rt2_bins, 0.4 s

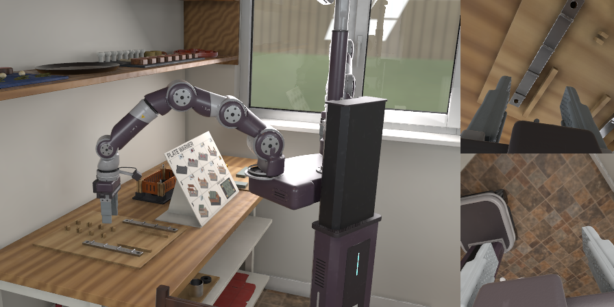R 303 -451 236, 0 0 -100, 0 -100 0, 94. L 291 634 128, 0 0 -100, 74 -67 0, 56. Base. Camera -1035 1249 717, 74 -62 -26, -64 -77 2

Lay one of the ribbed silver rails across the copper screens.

0 128 128 128 128 128 128 0 147 135 107 128 128 82 103 128 128 128
